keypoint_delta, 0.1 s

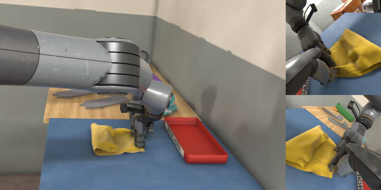R 36 476 1006, 0 100 2, -15 -2 99, 0, tips 16 42 123, 24 49 124, 6 42 122, -14 43 56. L 17 480 1101, 0 100 -1, -21 1 98, 0, tips 19 -46 118, 25 -60 122, 6 -55 120, -14 -43 58. Camera 494, 3 30 95, 100 -10 0

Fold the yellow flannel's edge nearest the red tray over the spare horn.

R501501500500500500500500500t505532483i498481491m500490493r500500500 L500502499498501497498500497t502485493i499514496m500508498r500500500
